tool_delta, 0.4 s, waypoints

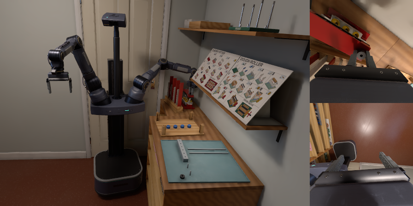R -578 422 1170, 0 100 0, -96 0 -29, 110. L 406 603 1844, 0 100 -1, 55 -1 -84, 25. Base. Camera 772, 2 37 93, 100 -7 0

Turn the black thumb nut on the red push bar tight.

R500500500500500500500 L499499500500500599489 B500500500
